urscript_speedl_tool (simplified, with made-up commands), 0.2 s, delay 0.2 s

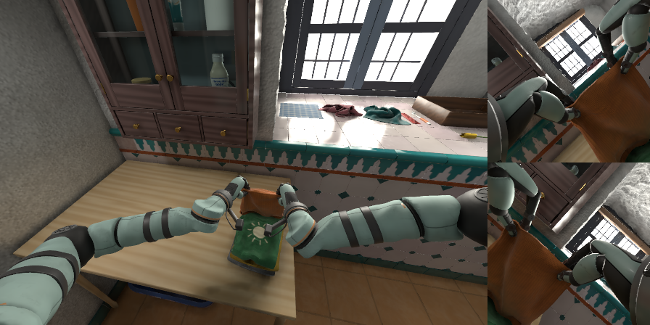R 115 440 410, -7 75 65, 5 -65 76, 3, tips 13 28 105, 18 43 106, 3 44 108. L 5 441 437, 37 75 55, -30 65 -69, 2, tips 14 -28 105, 18 -44 106, 3 -43 106. Base. Head 10 33. Camera 1457, -1 60 80, 100 1 0

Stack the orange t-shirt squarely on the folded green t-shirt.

right: speedl(in_tool([0.021, -0.085, -0.022, -0.07, 0.00, 0.00]), a=5)
right: rq_move(255)
right: set_thumb([0.000, 0.000, 0.000])
right: set_index([0.000, 0.000, 0.000])
right: set_middle([0.000, 0.000, 0.000])
left: speedl(in_tool([0.017, 0.084, -0.023, 0.10, -0.01, 0.01]), a=5)
left: rq_move(255)
left: set_thumb([0.000, 0.000, 0.000])
left: set_index([0.000, 0.000, 0.000])
left: set_middle([0.000, 0.000, 0.000])
set_base([0.000, 0.000, 0.00])
set_head([0.00, 0.00])
